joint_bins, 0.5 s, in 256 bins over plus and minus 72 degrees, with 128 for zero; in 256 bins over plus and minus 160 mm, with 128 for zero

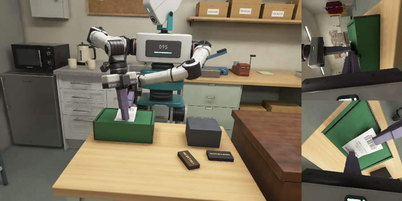R joints 103 18 -110 55 -67 70 -13, 645 -123 95, 17 18 -97, -72 69 0, 0. L joints 76 -13 -107 85 3 -99 18, 548 -130 98, 98 2 -21, -20 0 -98, 0. Torso joints 384. Base. Camera 1373 22 417, -94 -6 -32, -8 100 3

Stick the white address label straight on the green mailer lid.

128 128 128 128 128 128 128 0 128 128 128 128 128 128 128 28 128 128 128 128
